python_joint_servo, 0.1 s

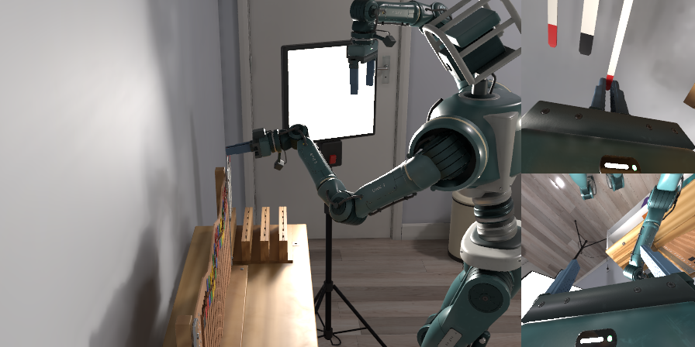R joints 145 12 -103 83 -37 97 -112, 353 -6 427, 0 0 -100, 0 100 0, 110. L joints 50 -1 -33 76 -41 -74 56, 701 157 236, 86 47 -18, -48 88 0, 10. Torso joints 432. Base. Camera -302 1728 849, 47 -81 -35, -87 -49 -3
right.servo_j([2.525, 0.214, -1.800, 1.454, -0.653, 1.699, -1.951])
right.gripper.move(0.110)
left.servo_j([0.873, -0.010, -0.572, 1.329, -0.716, -1.292, 0.986])
left.gripper.move(0.010)
torso.move(0.432)
base.move(0.000, 0.000, 0.000)

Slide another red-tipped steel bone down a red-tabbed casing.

right.servo_j([2.525, 0.215, -1.801, 1.458, -0.653, 1.697, -1.950])
left.servo_j([0.949, -0.017, -0.556, 1.367, -0.665, -1.360, 0.899])
left.gripper.move(0.000)
